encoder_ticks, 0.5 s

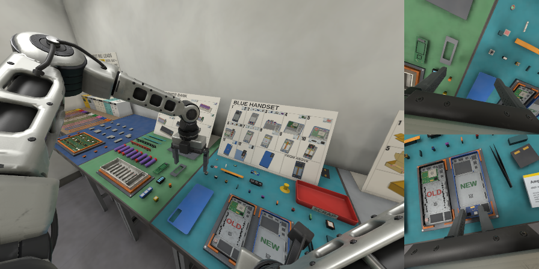R joints 115 -2 -117 135 -113 75 -38, 289 -9 35, 50 -1 -87, -2 -100 0, 29. L joints -45 137 30 101 120 -62 42, 449 289 85, 0 0 -100, 15 -99 0, 110. Torso joints 319. Base. Camera 119 46 422, 77 45 -46, 50 -87 0
3355,2023,715,3586,764,2905,1620,29,1534,3611,2387,3192,3413,1340,2525,110,319,0,0,2048

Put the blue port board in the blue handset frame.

3344,2020,703,3557,755,2894,1601,13,1534,3611,2387,3192,3413,1340,2525,110,319,0,0,2048
